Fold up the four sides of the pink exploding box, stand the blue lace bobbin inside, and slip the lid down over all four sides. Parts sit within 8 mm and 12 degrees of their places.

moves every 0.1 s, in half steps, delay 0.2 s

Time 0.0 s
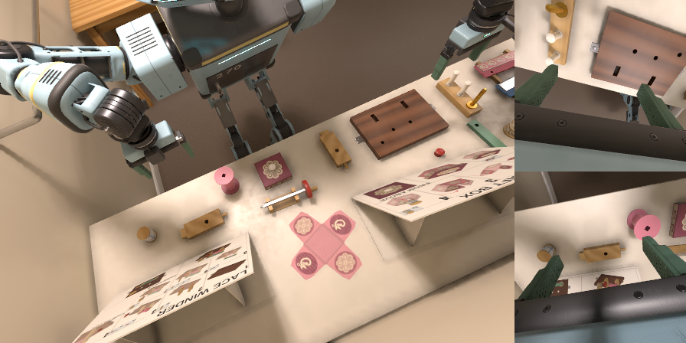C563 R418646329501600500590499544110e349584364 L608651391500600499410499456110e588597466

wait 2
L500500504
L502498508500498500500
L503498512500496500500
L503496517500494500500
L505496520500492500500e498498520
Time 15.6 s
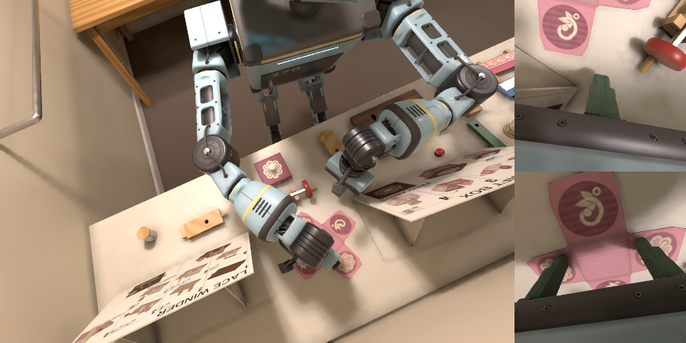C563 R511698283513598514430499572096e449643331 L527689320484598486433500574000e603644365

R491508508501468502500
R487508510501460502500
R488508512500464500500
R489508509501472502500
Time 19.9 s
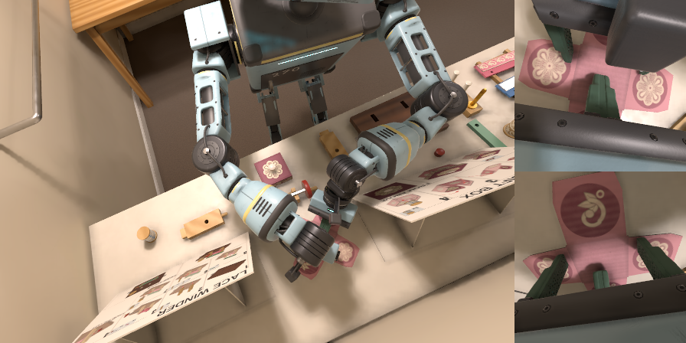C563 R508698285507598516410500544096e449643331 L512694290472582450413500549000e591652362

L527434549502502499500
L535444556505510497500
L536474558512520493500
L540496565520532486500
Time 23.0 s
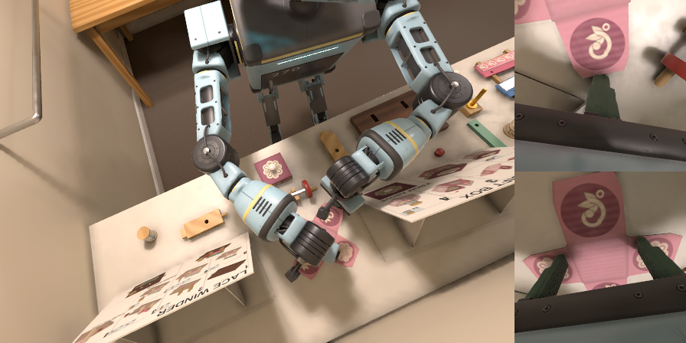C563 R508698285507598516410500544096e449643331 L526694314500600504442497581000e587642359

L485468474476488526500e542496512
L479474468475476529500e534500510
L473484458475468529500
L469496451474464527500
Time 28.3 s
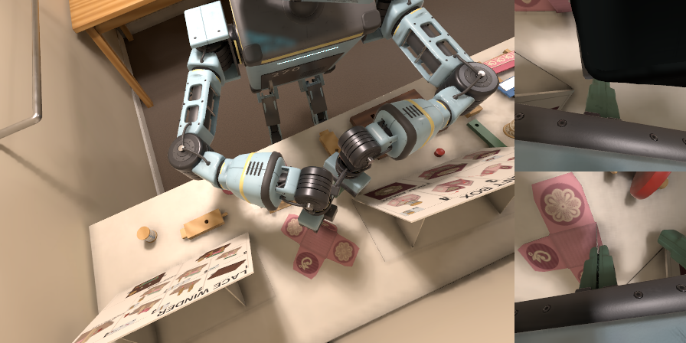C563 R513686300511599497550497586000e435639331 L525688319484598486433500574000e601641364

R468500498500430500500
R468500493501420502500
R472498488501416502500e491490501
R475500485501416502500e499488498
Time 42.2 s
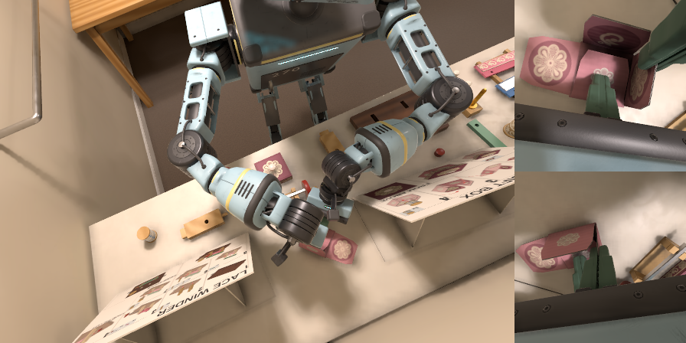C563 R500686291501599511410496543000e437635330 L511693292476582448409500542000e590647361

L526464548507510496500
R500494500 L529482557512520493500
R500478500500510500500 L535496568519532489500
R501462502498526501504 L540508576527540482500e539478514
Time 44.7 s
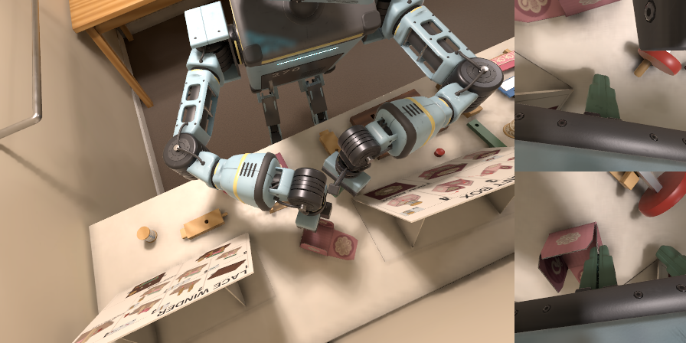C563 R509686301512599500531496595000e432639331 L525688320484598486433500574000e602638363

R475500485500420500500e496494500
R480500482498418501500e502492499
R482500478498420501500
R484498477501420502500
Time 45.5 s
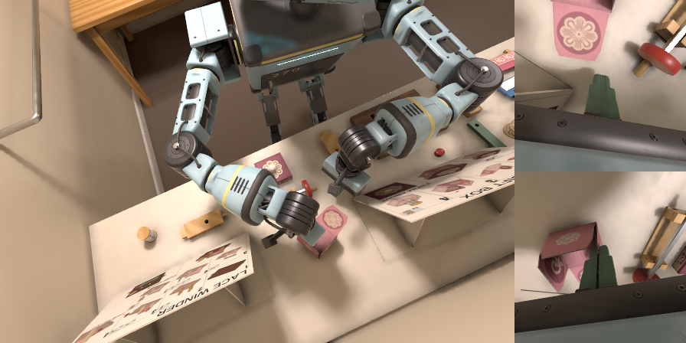C563 R500686293505599511424497565000e433636331 L525688320484598486433500574000e602638363

hold
hold
L499526498515502486500
L498548497527504475500
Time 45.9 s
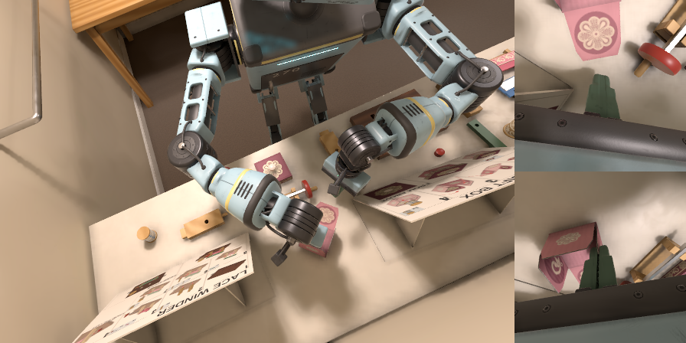C563 R500686291502599511410497543000e436636330 L525688320484598486433500574000e602638363

L494546497524502477500
L497530495514500485500
L494514485508500493500
L489508474
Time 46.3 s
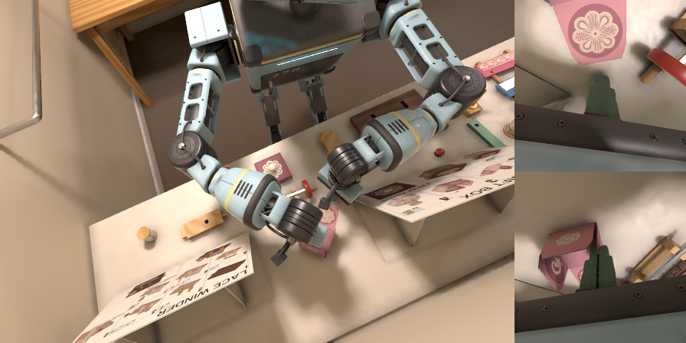C563 R500686291502599511410497543000e436636330 L524696319497600500434498575000e591639360

L489502474
L494496482
L496484489495500503500e502484499
L495472491492500507500
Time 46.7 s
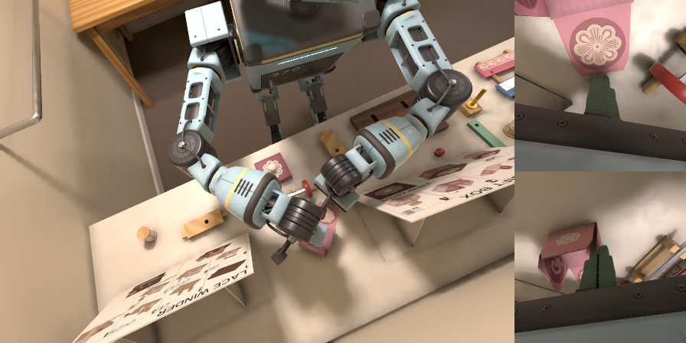C563 R500686291502599511410497544001e436636330 L523697316501600505434497575000e585639358

L493466488485500514500
L491466484476498519500
L489466477472488523500
R505502504 L485472470473478525500
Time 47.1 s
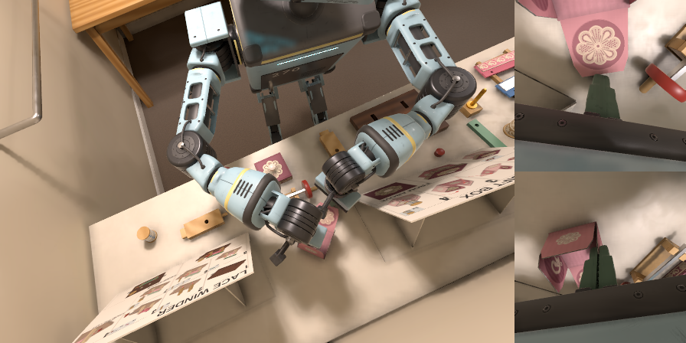C563 R499686290501599510410497544001e436636330 L522691314495600497434499575000e590636359

L478482459471468526500
L473494451470464524500
L470504445471464522500
L469510444472468519500e485518497
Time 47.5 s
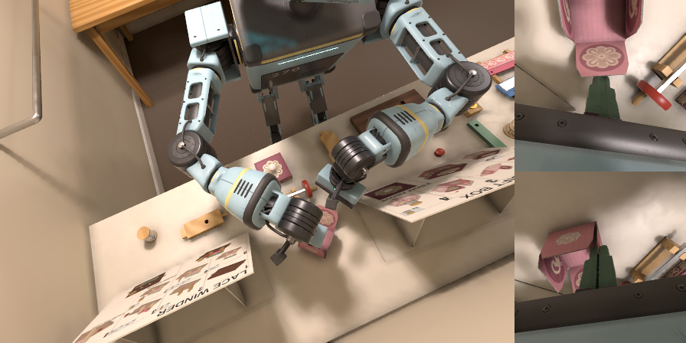C563 R500686291501599510410497544001e436636330 L519686308482596477423501564000e595637361

L474520448474476515500e485520497
L479528457478484513500
L485534467486492508500
L491532477
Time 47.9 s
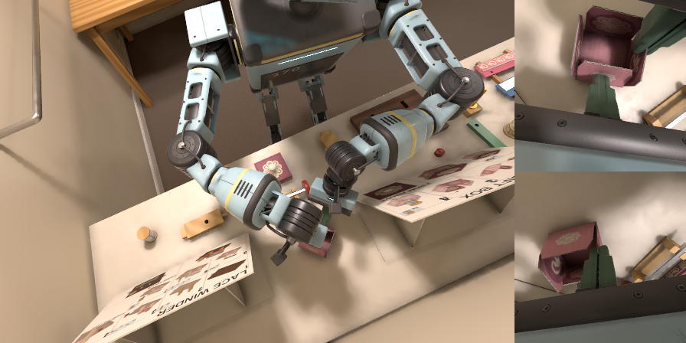C563 R500686291502599511410497544000e436636330 L513688296477586454410500544000e592641360

L496518489
L498506497
hold
hold
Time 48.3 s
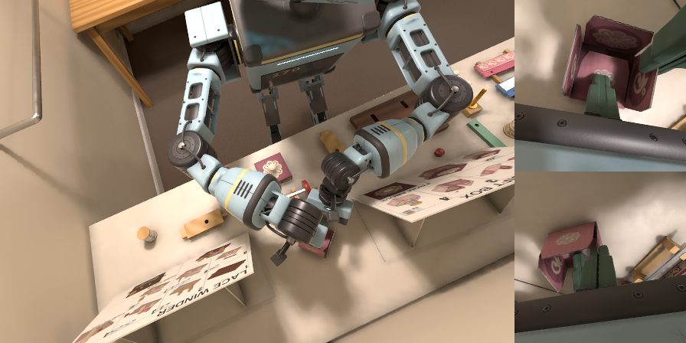C563 R500686291502599511410497544001e436636330 L511694291476582448409500541000e590646360

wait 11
L500504500
L504490507
L507474517
L513460530
R500500500500500500528 L519456540
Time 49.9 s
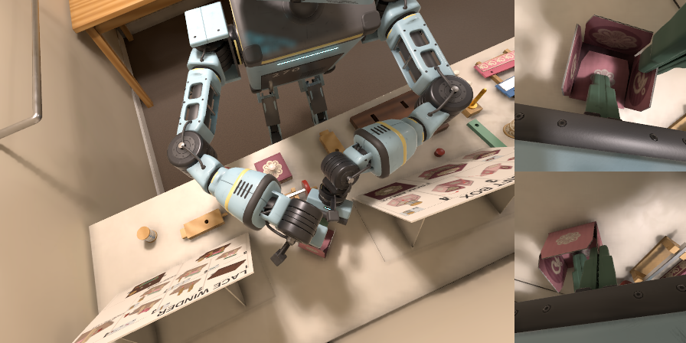C563 R500686291502599511410497544000e436636330 L511693292476582448409500541000e590646360

L524464549507508496500e538470510
L526476557514516492500e539470512
L527474558520504491500e525466506
R500496500 L526464557527488487500
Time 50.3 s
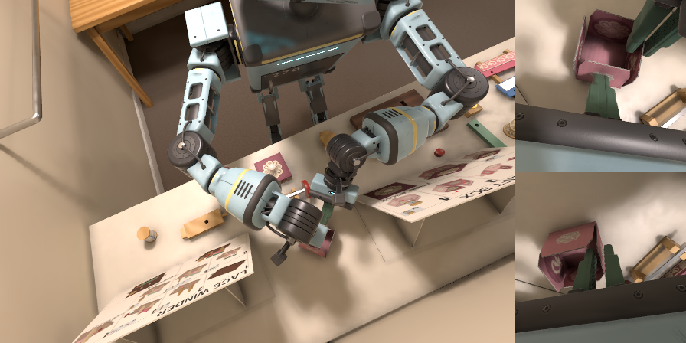C563 R500686291502599511410497543020e436636330 L515685300476583450410500543000e597641362

R498478501 L519444544539488479500
R498464501 L511434531547494477500
R500458500 L502442508548498479500
R502458499e503474501 L493462488544500481500
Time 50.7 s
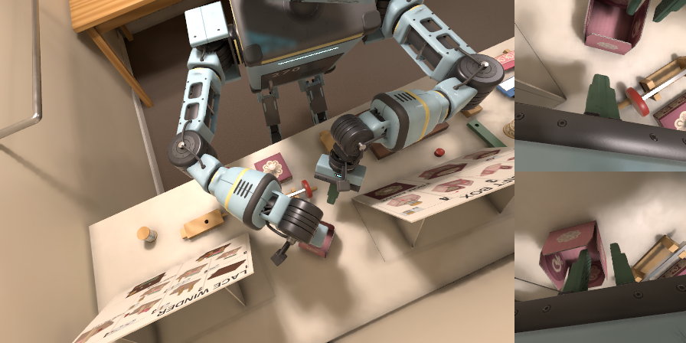C563 R500684291502599511410497543029e436635330 L520677312486594468409500541000e598632362

R496444500498502501504e500466500 L491476484533500485500
R487418501498506501500e494456501 L496488493517500493500
R468404505498510501507e476438507
R440406508499514503500e451428515 Le500496500
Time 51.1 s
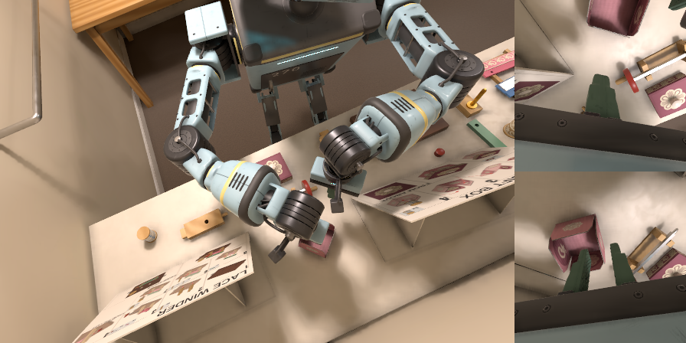C563 R499674291502599511410497544030e437629330 L520667311499600499408500540000e581623358

R413422509498516501505e426434525
R391450508498518501500e414464527
R381468507498518501504e406482534
R378484509498516501500e405492539
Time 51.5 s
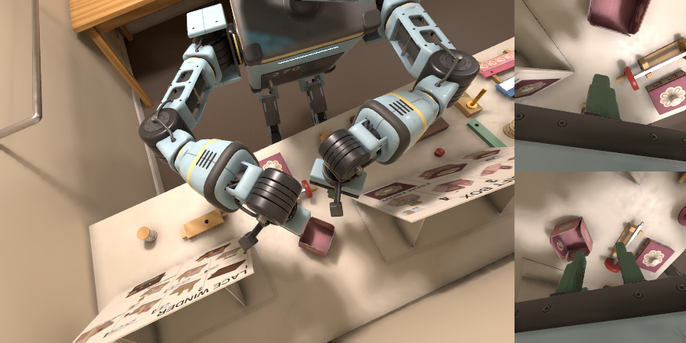C563 R487654292501600509415497553042e426615334 L520667311500600501408500540000e580623357

R376502510499516503505e410508541
R375512508498518504500e413516546
R377520507497518502504e416520551
R377524507498516501500e423524554
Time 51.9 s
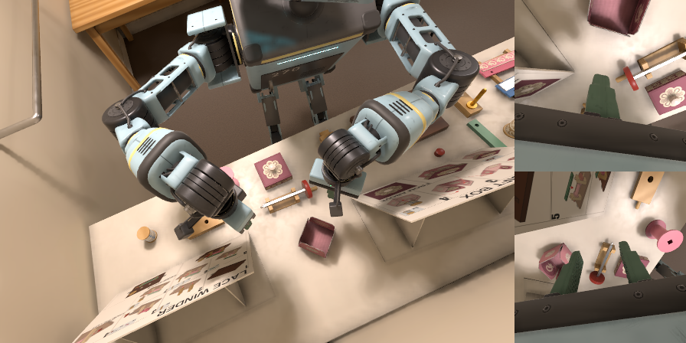C563 R457650293501600507424497565051e400615345 L520667311500600500408500540000e580623357

R379532506498516501505e432524554
R381538507498518501500e439522554
R381540507497518502504
R381544507497516502500
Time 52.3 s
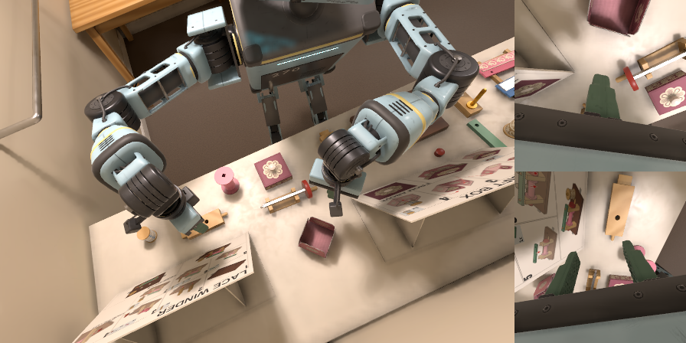C563 R433655294501600504432498573060e388619353 L520667311500600500408500540000e580623357

R386548507498516501504
R387554506498518501500
R396556505497518502500
R405558504497518502500
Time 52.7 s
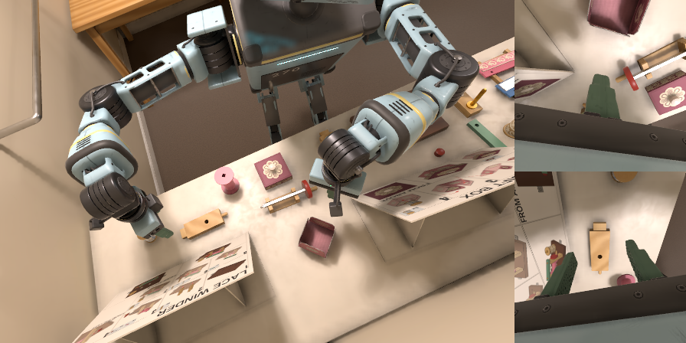C563 R406665296501600502442498582068e377625365 L520667311500600500408500540000e580623357

R426554504497516502500
R454546501497512499500
R479530500497508499500
R491512501
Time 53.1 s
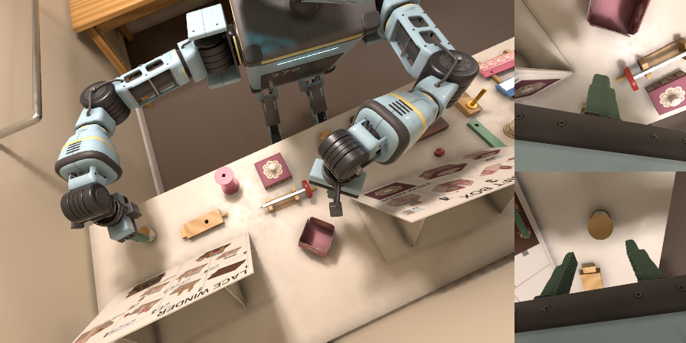C563 R386677297500600500454500589068e372629373 L520667311500600500408500540000e580623357

hold
hold
hold
hold
R501522495
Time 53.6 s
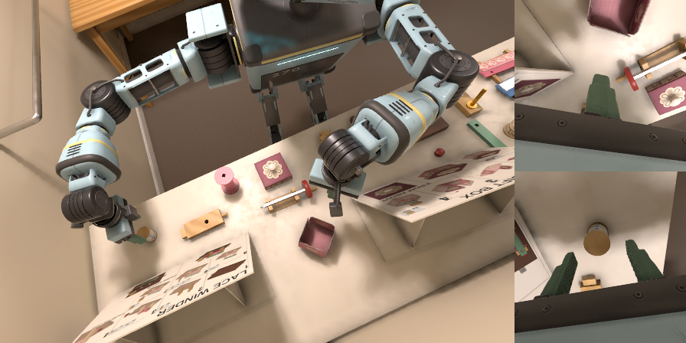C563 R382681297500600499457501590068e371630374 L520667311500600500408500540000e580623357

R499544491503500501500
R498546492e505500488
R498534497
R500516500 L500500500
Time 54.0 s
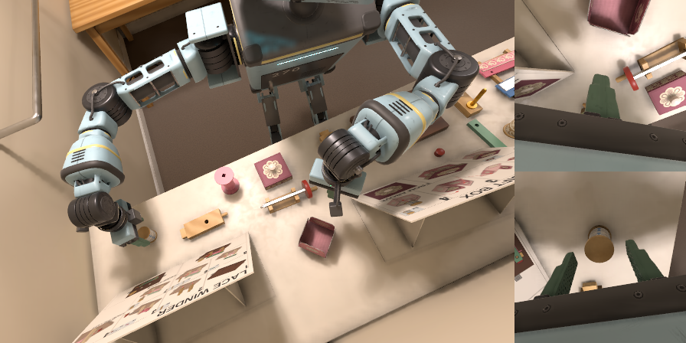C563 R382687296500600501457499590068e372631373 L520667311500600500408500540000e580623357

hold
hold
R500500500500500500467
hold
hold
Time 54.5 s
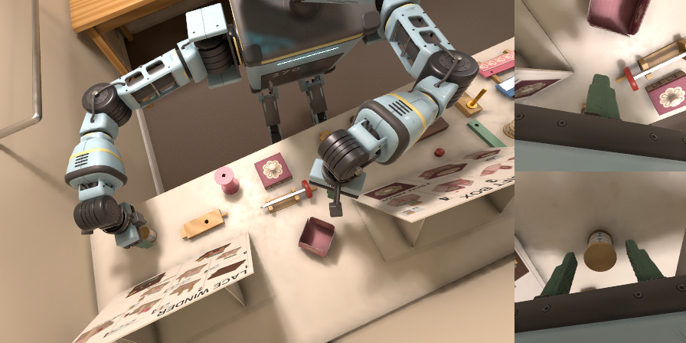C563 R382690296500600500457500590068e372631373 L520667311500600500408500540000e580623357

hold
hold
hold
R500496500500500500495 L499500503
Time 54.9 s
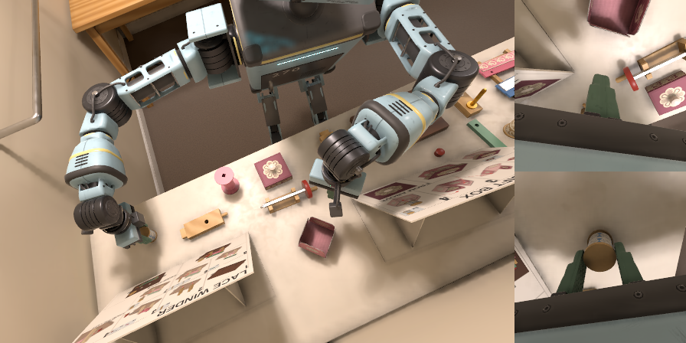C563 R382690296500600500457500590039e372631373 L520667311500600500408500540000e580623357

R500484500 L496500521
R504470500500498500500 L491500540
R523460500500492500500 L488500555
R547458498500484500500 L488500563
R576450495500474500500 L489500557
